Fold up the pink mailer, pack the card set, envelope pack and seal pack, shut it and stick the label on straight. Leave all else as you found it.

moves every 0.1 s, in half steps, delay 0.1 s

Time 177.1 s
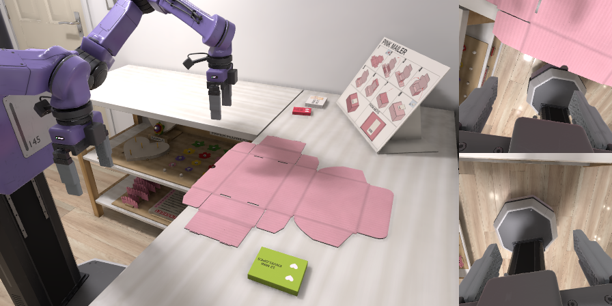C530 R428595394500600500472500404094e373521333 L493596478500600500472500404094e435520536

hold
R500496500 L500496500
R500484500e500484500 L500484500e500484500
R500468500e500468500 L500468500e500466500
R500448500e500450500 L500448500e500450500
R500432500e496440502 L500432500e497440500
R500432500e496438502 L500432500e497438500
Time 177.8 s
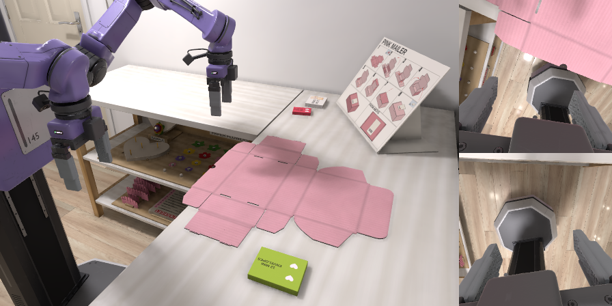C530 R428591394500600500472500404094e373518333 L493592478500600500472500404094e435517536

R500432500e496438502 L500432500e497438500
R500440500e500440500 L500438500e498440499
R500442500e500442500 L500442500e500440500
R500442500e500442500 L500442500e500442500
R500442500e500442500 L500442500e500442500
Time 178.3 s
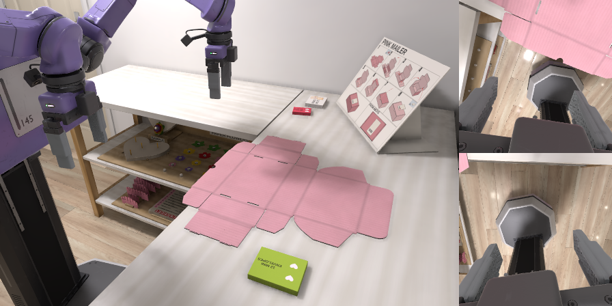C530 R428579394500600500472500404094e373506333 L493579478500600500472500404094e435505536

R498442499e500442500 L499442502e500442500
R500446500e501442498 L500446500e502442501
R500458500e504448498 L500458500e504448501
hold
hold
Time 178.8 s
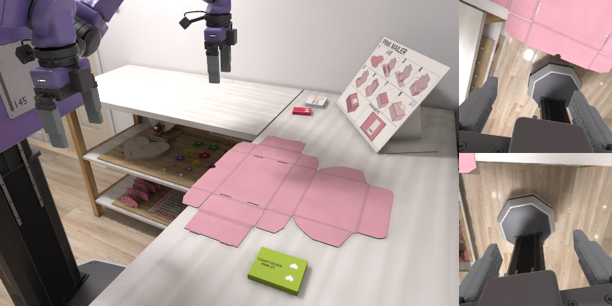C530 R428569394500600500472500404094e373495333 L493570478500600500472500404094e435494536

hold
R500498500
hold
hold
B499500501
B492500508
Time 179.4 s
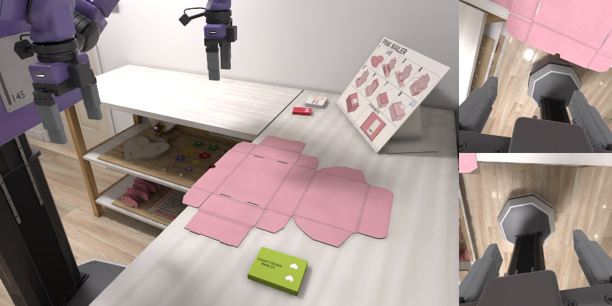C530 R428567394500600500472500404094e373493333 L493568478500600500472500404094e435492536

B481500520
L495498504 B467499536
B454498549
R490494507 L489494509 B444497559
B437496565
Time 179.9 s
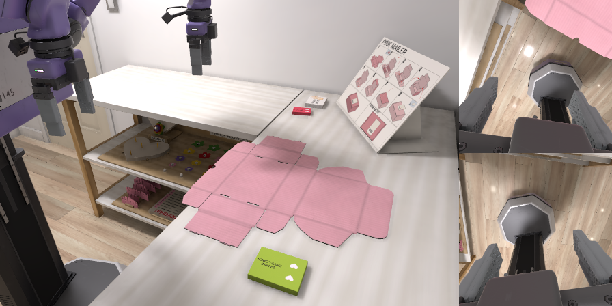C530 R420567405500600500482500402094e372493338 L476568496500600500482500402094e416492545

B433496570
L498498499 B431496571
B433496569
B438496565
B446497557
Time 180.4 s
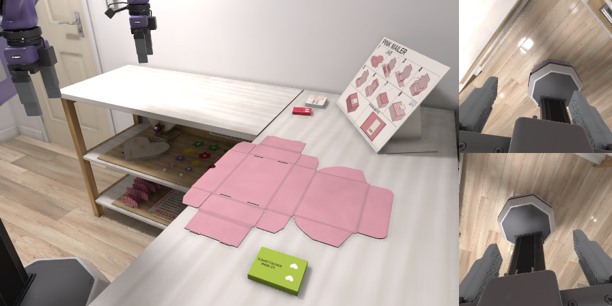C530 R395567428500600500506500400094e366493350 L427567530500600500506500400094e359492562

B456498545
L508502496 B468498532
B481499519
L510502497
R507502498 L510502497
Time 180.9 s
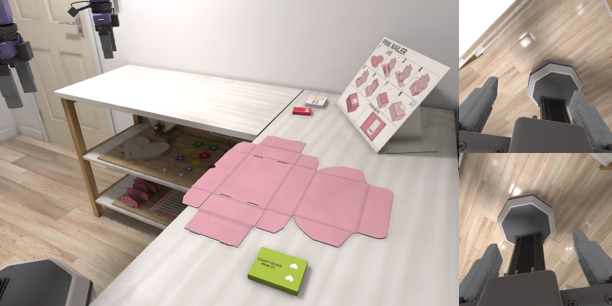C530 R380566436501600500519500402094e360493357 L399567541501600500519500402094e322492566

hold
hold
hold
hold
hold
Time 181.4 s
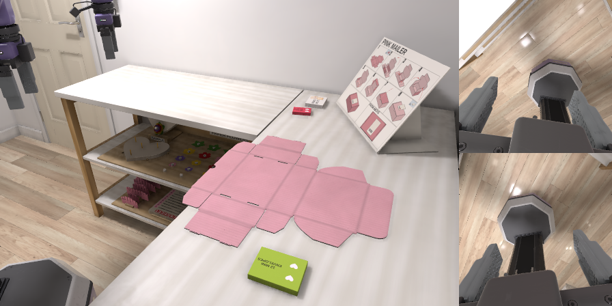C530 R381567436500600500519500402094e360493357 L400567541500600500519500402094e323492565

hold
hold
R500500500
hold
hold
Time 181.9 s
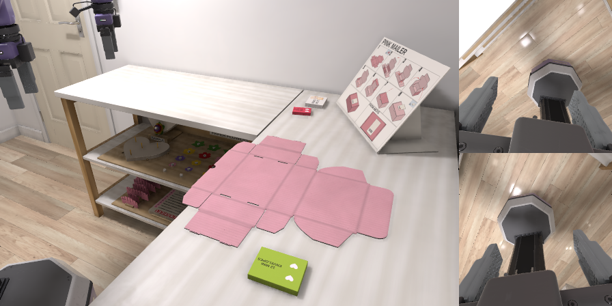C530 R381567436500600500519500402094e360493357 L400567541500600500519500402094e322492565

hold
hold
B502500501
B508500504
B518500509
B528500516
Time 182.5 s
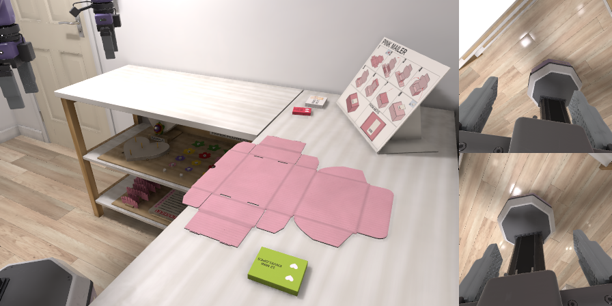C530 R381567436500600500519500402094e361493357 L401567541500600500519500402094e323492565

B538501524
B547502530
L502502504 B555502533
R502500504 B562503534
B567503536
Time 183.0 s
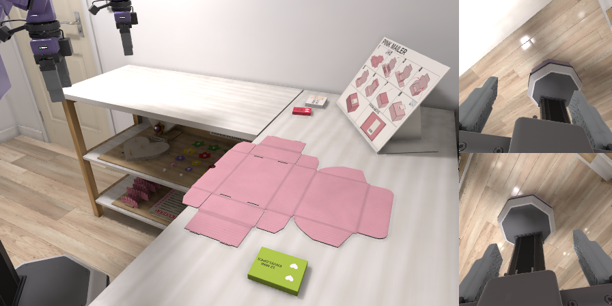C530 R402567447500600500526500403094e387493366 L414567553500600500526500403094e335492571

B571503538
B573503537
B575504539
B574503538
B571503535
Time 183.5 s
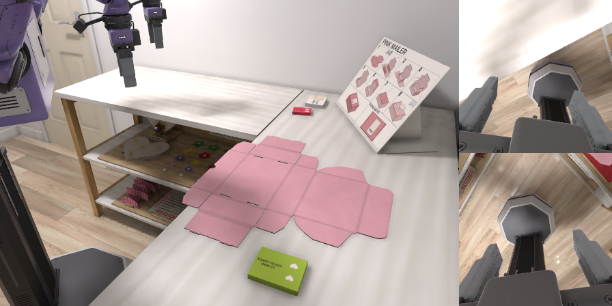C530 R436567470500600500538500408094e432493389 L434567577500600500538500408094e353492585

B567503532
B562503531
B556502526
B548502521
B539501518
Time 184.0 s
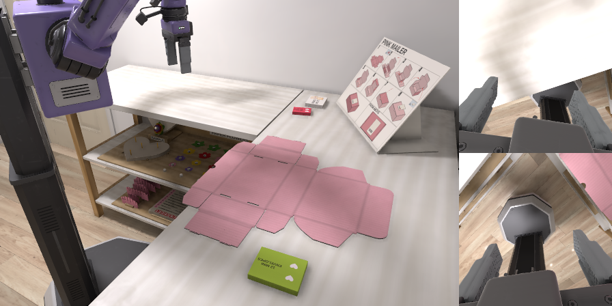C530 R466567495500600500549500413094e471493414 L451567601500600500549500413094e369492599

R496498495 L498498496 B529501514
B519501508
hold
R495498496
hold
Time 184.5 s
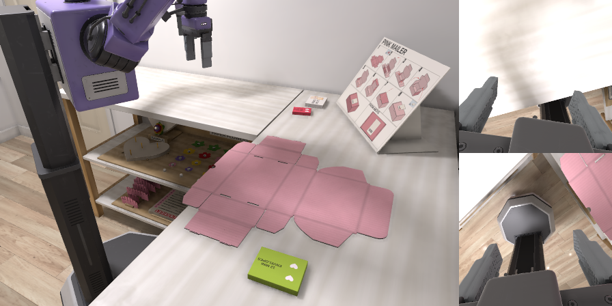C530 R477567506500600500553500415094e485493424 L458568611500600500553500415094e376492605

hold
hold
L502502504
hold
hold
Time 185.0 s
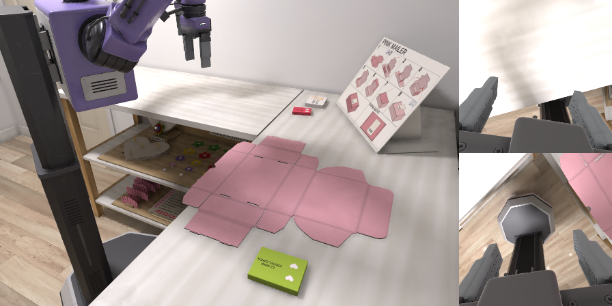C530 R476567506500600500553500415094e485493424 L457567611500600500553500415094e376492605

hold
hold
hold
B500500500
B500500495
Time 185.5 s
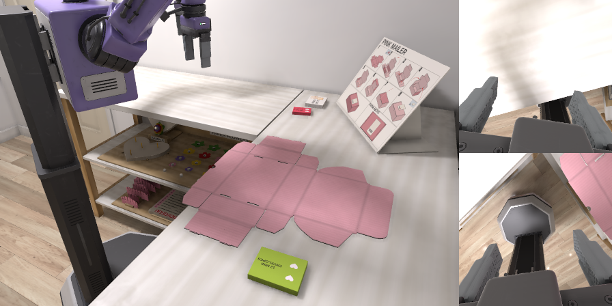C530 R476567506500600500553500415094e485493424 L457567611500600500553500415094e375492605

B500500487
B501500475
B502500463
R502500497 L504500498 B502500452
B502500443
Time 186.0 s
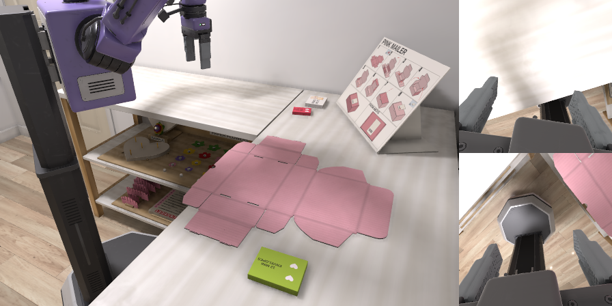C530 R477567501500600500548500412094e481493419 L464567607500600500548500412094e382492606

L502500497 B502500436
B503500429
B503500423
L501500498 B503500418
B503500415
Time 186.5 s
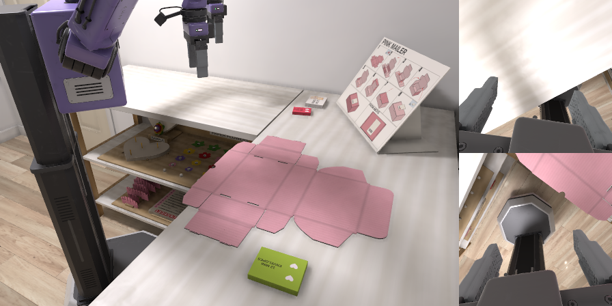C530 R478567480500600500526500404094e464493400 L490567587500600500526500404094e410492604

R500500497 B504500413
L500498497 B504500413
R498500499 B504500414
B503500418
B503500423
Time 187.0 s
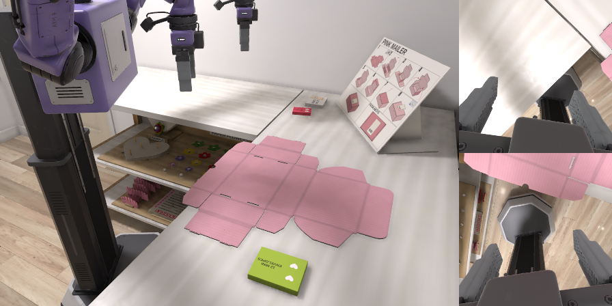C530 R474567457500600500500500400094e435493382 L513567556500600500500500400094e445492593

B503500429
B503500436
L500500503 B503500444
B502500453
R500500503 L499500504 B502500464
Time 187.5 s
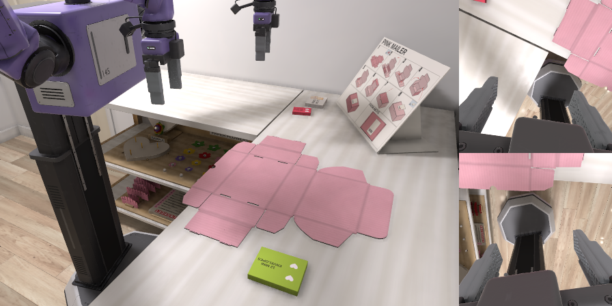C530 R463567436500600500473500404094e409493374 L528567520500600500473500404094e469492577

B501500475
B501500487
L499500504
R502500501
R502500501
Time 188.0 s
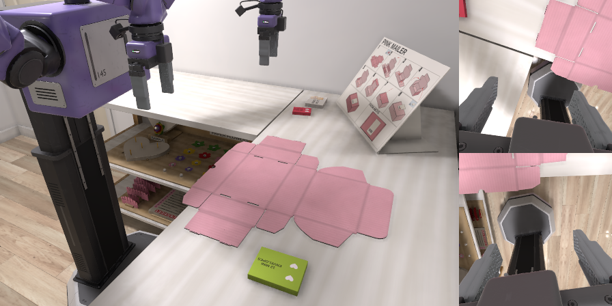C530 R459567430500600500465500406094e400493373 L530567509500600500465500406094e476492570

hold
hold
hold
L495504496500508500500
L487516491500528503500e514518505
L474530481501558508500e528538513
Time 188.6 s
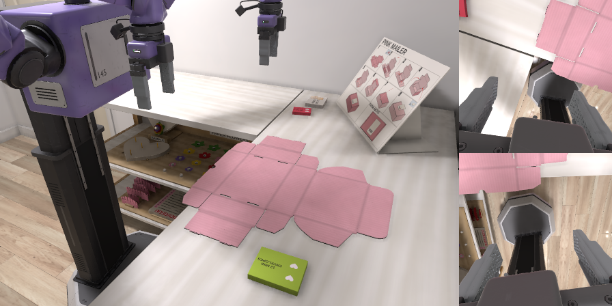C530 R459567430500600500465500406094e400493373 L530567510500600500465500406094e476492571

L462544474499592512500e542562521
L456550473499620512500e550582529
L457550478496638509500e549598538
L464542488492646504500e543610546
L476534502490644500500e529610551
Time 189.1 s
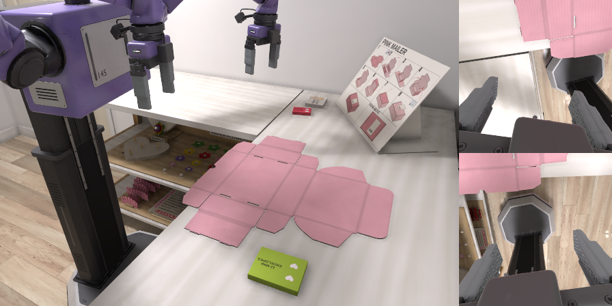C530 R459567430500600500465500406094e400493373 L523575505494600502420496440094e483503574

L491524516491632496500e517604552
L501516526493614492500e505590548
L509510529495588489500e498572540
L509506524497560490500e494548528
L507502515499534494500e495526516
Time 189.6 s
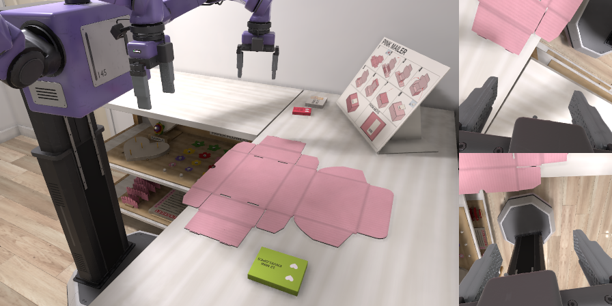C530 R459567430500600500465500406094e400493373 L521579507497600500401497515094e486522583

hold
hold
L500500500
hold
hold
R503508502487484518500 L501520468492502504460
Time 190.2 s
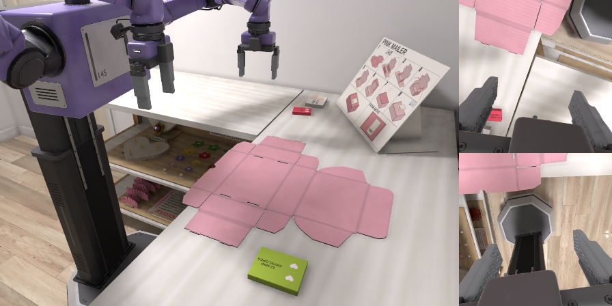C530 R459567430500600500465500406094e400493373 L522580510500600500406500535094e486525585

R511518505475466534500 L501540434482504507460
R525534513471448546500 L504560406476506512460
R542550521476436549500e649504581 L508568394473508513486
R553560529487428548500e648534571 L509570393473508513500e541536444
R561568532497422545500e641558561 L505568388473508510500e539540440
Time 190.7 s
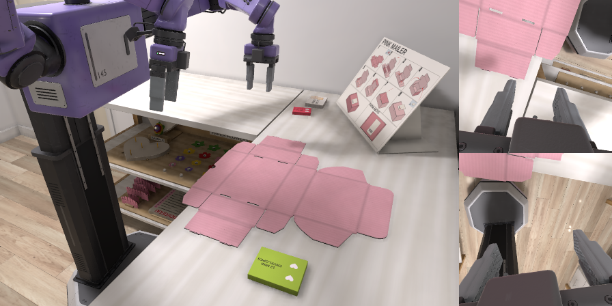C530 R463572432480597484492482402094e415490383 L522588497494599489407498537050e490527580

R564574534508418540500e627576550 L503566388476508509500e539544437
R568578535515416533500e611588541 L504566389476506509500
R567586537523416527500e594598527 L507566389479506509500
R566596538529416518500e578606515 L509566390480506507500
R562610538534416508500e562620496 L510564388481506506500
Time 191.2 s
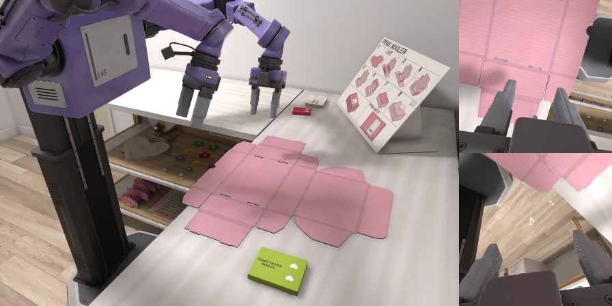C530 R474584438468591475542490410094e440503393 L523599478487596476409498542050e498534567

R554626537538418496500e546628481 L510562388482506504500
R547644537541426478500e522636457 L513562388481504506500
R540654534543436465500e499636440 L513562391481504506500
R533636529539454454500e481616434 L512560402481504506500
R525604523534472450500e468588435 L508552422481504506500
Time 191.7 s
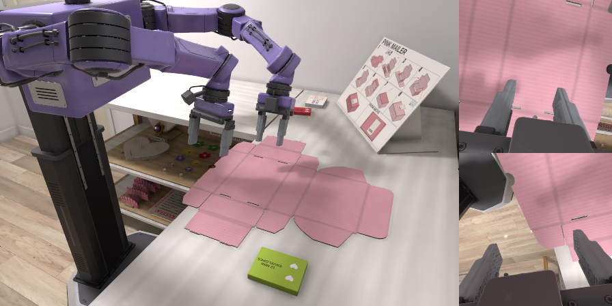C530 R485611446485598485584505445094e449526390 L526613456481592465411499546050e502544551

R515562516524486461500e471554452 L503536448
Re481530471 L502520474490500503500
R504510505
hold
hold
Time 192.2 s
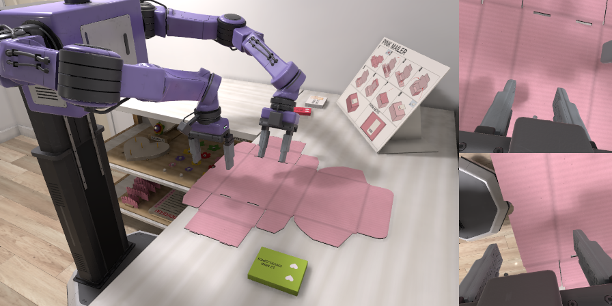C530 R487622448505600497588494453094e445538382 L527618447478588459412500547050e502550543

hold
R502522497 L495536489
R504542495 L491568481
R506556495 L491582481
R508556493 L494570488e493540480
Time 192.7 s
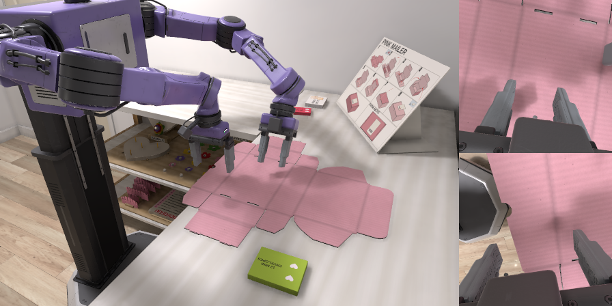C530 R487624448505600497588494453094e445539382 L527622446478588458412500547050e502552541

R508546493 L498550496
R509534494 L498536499
R516520492
R522510487
R522506487
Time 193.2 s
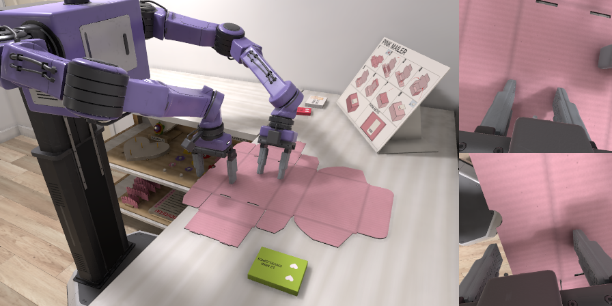C530 R489632447505600497588494453094e446544383 L526631445478588458412500547050e501557538

hold
hold
R511502495
hold
hold
L497522500
R512500494500498500500
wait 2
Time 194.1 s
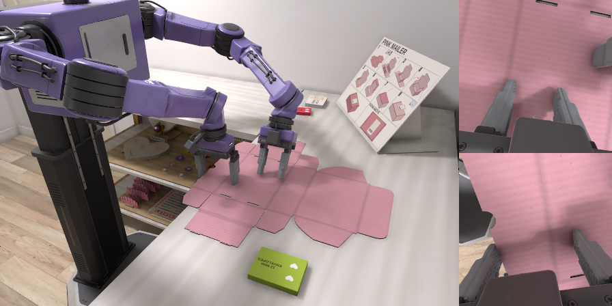C530 R490633446505600497588494453094e446544383 L526631445478588458411501547050e501557538

hold
R512498494e498504499
R512490494e496498495
R512480494e496494495
R515470493
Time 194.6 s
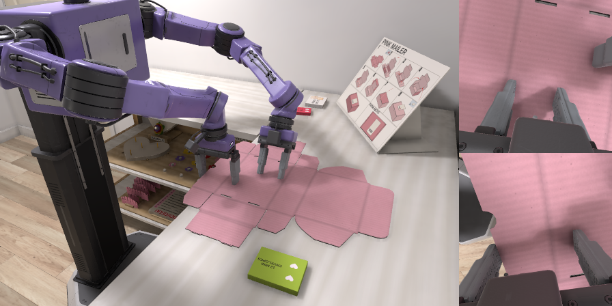C530 R491632446504600498589495454094e445545383 L526631445479588458411501546050e500557538

R519462491
R523456489
R529452487500502497500
R537448483
R547448477e495476494
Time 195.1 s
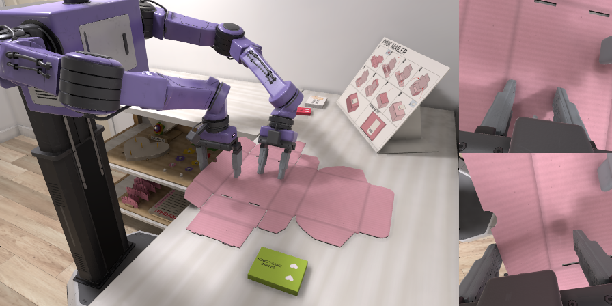C530 R492625445504600498589495454094e445541382 L526631445479588458411501546050e501557538

R562458469e500490500
R577472462e504500505
R587490455e511512513
R593508451
R586524454
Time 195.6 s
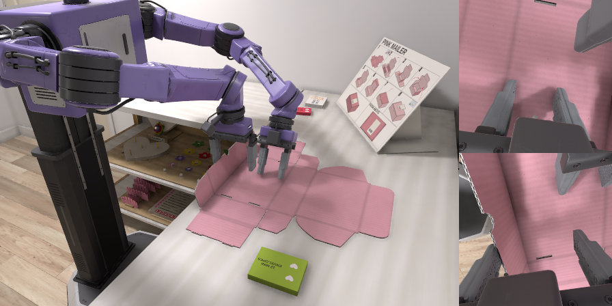C530 R503618440504600498589496454094e445539383 L526631445479588458411501546050e501557538

R575534458
R558538468 L497522500
R538532478
R505498496
R469460512e487476478
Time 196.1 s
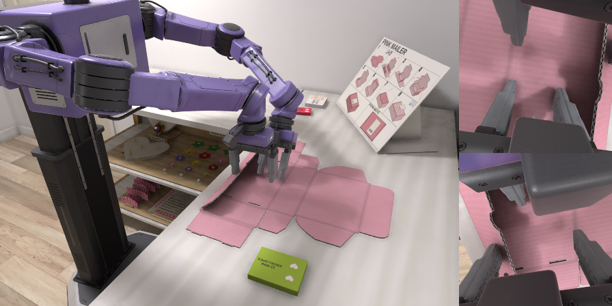C530 R514623434504600498589495454094e448543387 L526631445478588458411500546050e501557538

R434434519
R403422518500500500500
R374440502
R353468487502500504470e427462424
R339494476502500507500e416478421
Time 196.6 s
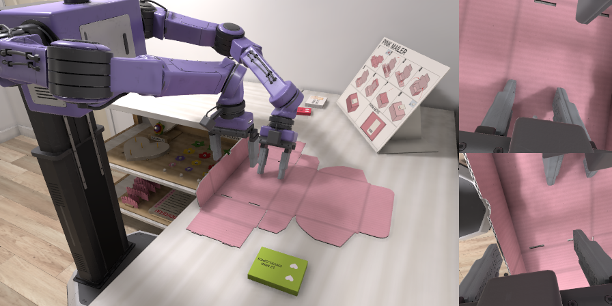C530 R500612436506600498588494454094e443536380 L526631445478588458411500546050e501557538

R332506472504500508500e408492423
R331510470504500508500e403498429
R338518471504500508500e401506435
R374552472502500507500e425526453
R417584474e452546470
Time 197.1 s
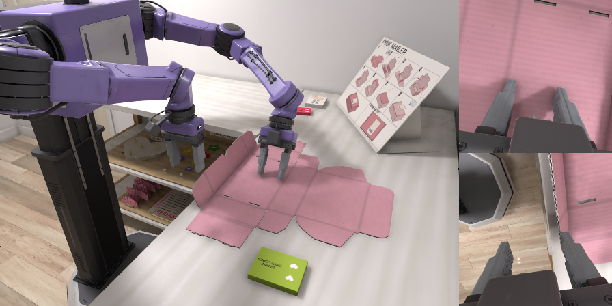C530 R469613431502600500589498454064e426533365 L526631445478588458411500546050e501557538

R459582482
hold
hold
R500508497
hold
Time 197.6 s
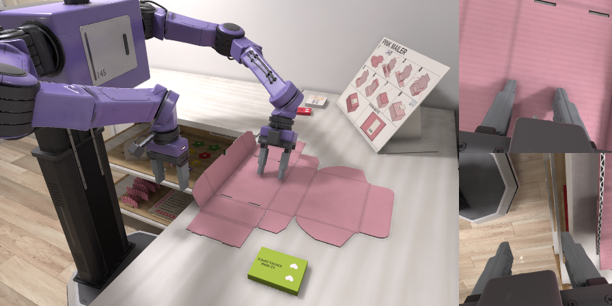C530 R461624428501600500589499454064e420540361 L526631445478588458411500546050e501557538

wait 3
R504502498
R507502498
hold
hold
R504502498
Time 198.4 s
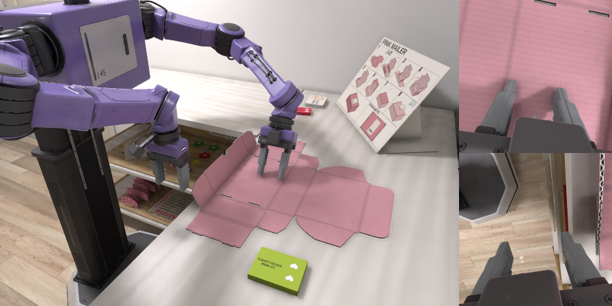C530 R461624428501600500589499454064e420540361 L526631445478588458411500546050e501557538

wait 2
R530502482500498503500
R559502466
R587500455e517502507
R601498457
R604496477
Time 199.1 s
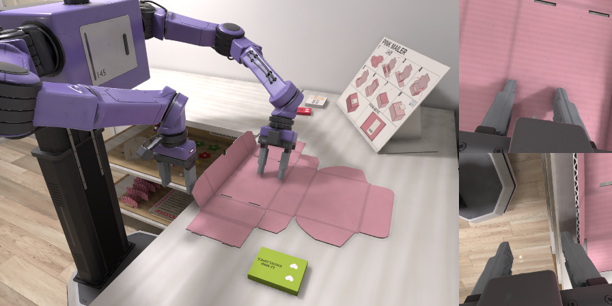C530 R468624425500600500589500454064e421539362 L526631445478588458411500546050e501557538

R604498504
R596498538
R582498565e577508557
R559502585
R542506592501500498460
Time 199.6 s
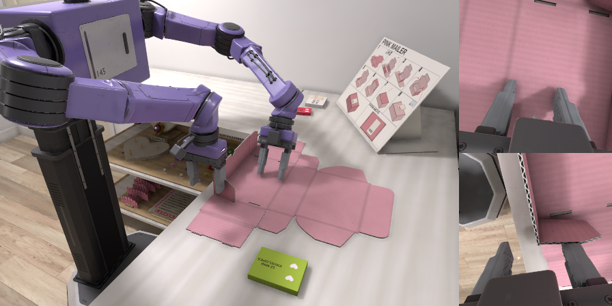C530 R485623426499600500589501454064e432539369 L526631445478588458411500546050e500557538

R528510573501498498460
R525510548500498500460
R523508522500500500488
R522508511
R519506509
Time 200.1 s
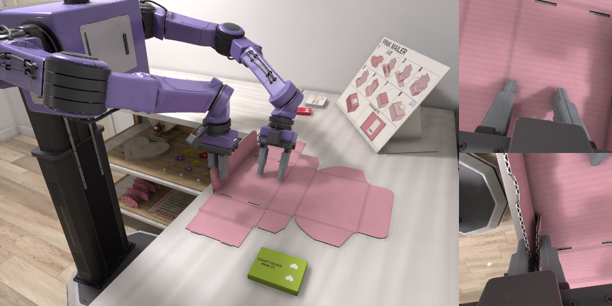C530 R492624438500600499589500454016e441540378 L526631445478588458412500547050e501557538

R514504505502498501534
R509500501
R505490496502500501500
R505448489500504500500e488478486
R511410478500514500500
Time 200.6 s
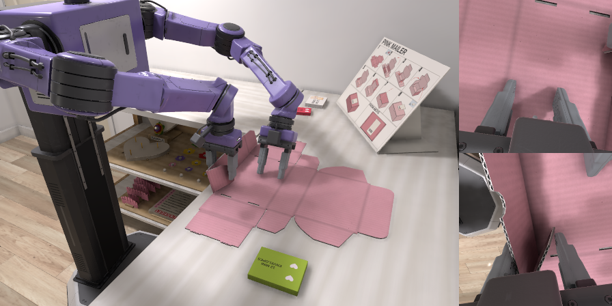C530 R493624439499600500589501455050e443541379 L526631445478588458412500547050e501557538

R525406449500542500500
R540430415500572500500e468454472 L498522499
R553464387502596501500e467474471
R559488375502610501500e472484477
R567508375502614501500e485496487
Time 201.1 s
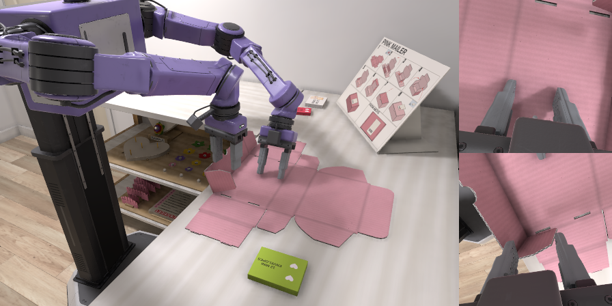C530 R498611429500600500572500431050e438533375 L526631445478588458411500547050e500557538

R571524383504616501500e498508496
R575542391507614500500e509520504
R579556399507614500500e519532514
R580572405510614500500
R578582413508608499500
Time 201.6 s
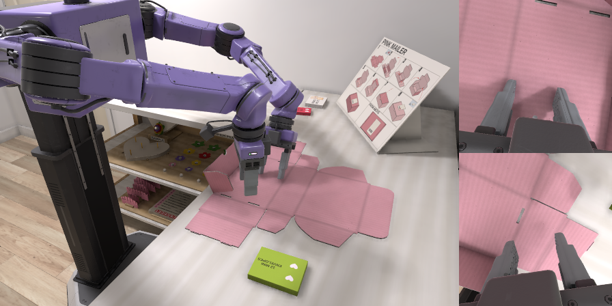C530 R510614408500600504506504400050e437534374 L526631445478588458411500547050e501557538

R560592438507582498500
R542594463504552498500
R525576486
R516552502
R514528515
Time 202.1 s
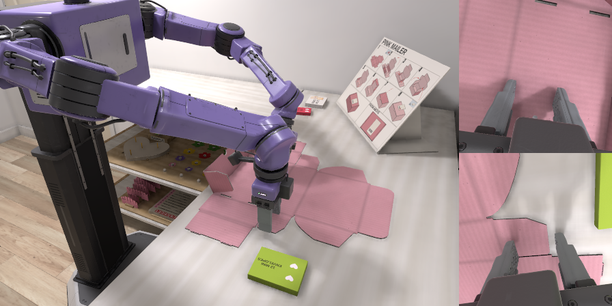C530 R521630396503600507456508411050e443543380 L526631445478588458411500547050e501557538

R515516521
R515510521e512512514
R513510519e504510508
hold
hold
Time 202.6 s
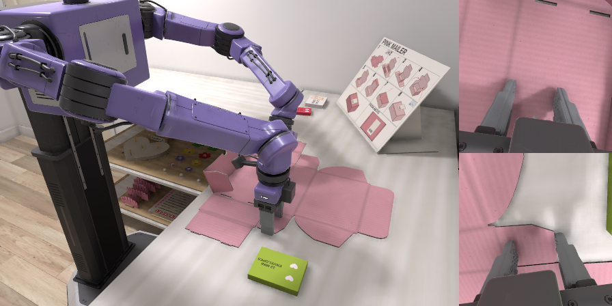C530 R522632398503600506454507411051e445545383 L526631445478588458411500547050e501557538

hold
R506506509
R503504510504500498500
hold
hold
hold
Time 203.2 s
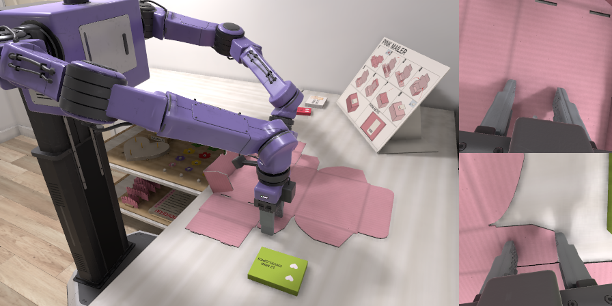C530 R522632398503600505454506411051e445545382 L526631445478588458411500547050e501557538

L498522499
R503496512504500501500
R503488512
R505476514
R507466518
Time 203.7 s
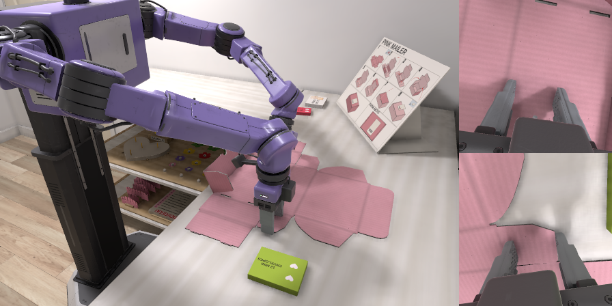C530 R522631398504600506454507412051e445545382 L526631445478588458411500547050e501557538

R509458524
R514454532
R521450545
R528450560503496500500e516484522
R532462575504484498500
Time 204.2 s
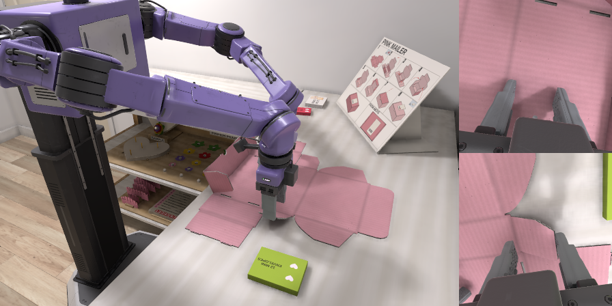C530 R524622401504600506454507412051e445540382 L526631445478588459411500547050e501557538

R532480588506464495500
R529504593509432491500
R522528593509402487500
R513558581509384487500e510554517
R506580564508378486500e505566511
